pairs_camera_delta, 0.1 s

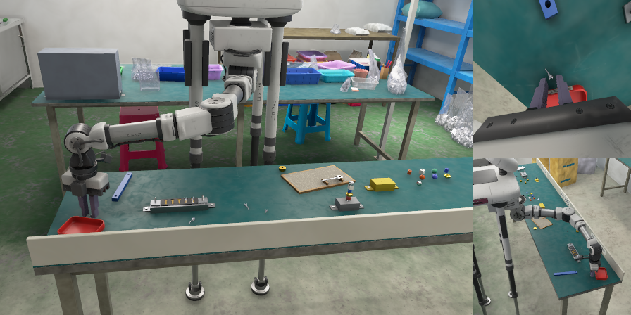R -411 153 1074, -5 90 43, 98 13 -15, 19. Base. Camera 1502, 4 -90 -44

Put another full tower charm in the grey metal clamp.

position x=+0 y=+3 z=+3 rotation rx=+0.4 ry=-1.5 rz=-0.3
